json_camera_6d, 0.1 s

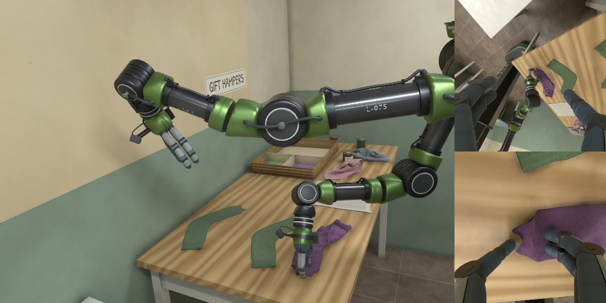R 243 364 1136, 12 91 40, 33 -41 85, 42, tips 0 -30 145, 12 29 147, -12 28 147. L -111 19 936, 54 81 23, -34 -4 94, 100, tips 0 59 145, 12 -58 147, -12 -58 147. Base. Camera 1500, -8 -95 -29
{"right": {"position": [0.243, 0.364, 1.136], "rotation": [-0.936, -0.026, 0.350, 0.329, -0.413, 0.849], "gripper": 0.042, "thumb": [0.000, -0.030, 0.145], "index": [0.012, 0.029, 0.147], "middle": [-0.012, 0.028, 0.147]}, "left": {"position": [-0.111, 0.019, 0.936], "rotation": [-0.770, 0.585, -0.255, -0.339, -0.037, 0.940], "gripper": 0.100, "thumb": [0.000, 0.059, 0.145], "index": [0.012, -0.058, 0.147], "middle": [-0.012, -0.058, 0.147]}, "base": [0.000, 0.000, 0.000]}

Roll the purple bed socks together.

{"right": {"position": [0.246, 0.364, 1.142], "rotation": [-0.936, -0.027, 0.350, 0.326, -0.438, 0.838], "gripper": 0.033, "thumb": [0.000, -0.025, 0.145], "index": [0.012, 0.024, 0.147], "middle": [-0.012, 0.023, 0.147]}, "left": {"position": [-0.111, 0.019, 0.936], "rotation": [-0.770, 0.584, -0.255, -0.339, -0.036, 0.940], "gripper": 0.100, "thumb": [0.000, 0.059, 0.145], "index": [0.012, -0.058, 0.147], "middle": [-0.012, -0.058, 0.147]}, "base": [0.000, 0.000, 0.000]}
